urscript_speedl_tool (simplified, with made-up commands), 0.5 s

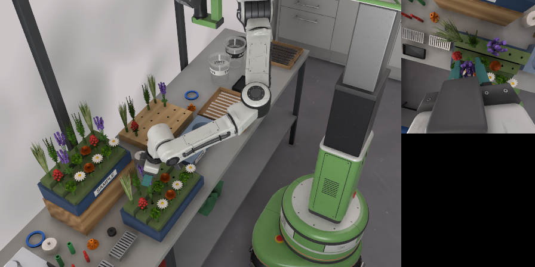R -249 1205 1010, -34 94 4, 10 0 99, 32. Base. Camera 2192, -3 70 71, 100 5 0

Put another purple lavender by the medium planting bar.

speedl(in_tool([-0.008, 0.000, 0.022, 0.00, 0.00, 0.00]), a=5)
rq_move(170)
set_base([0.000, 0.000, 0.000])
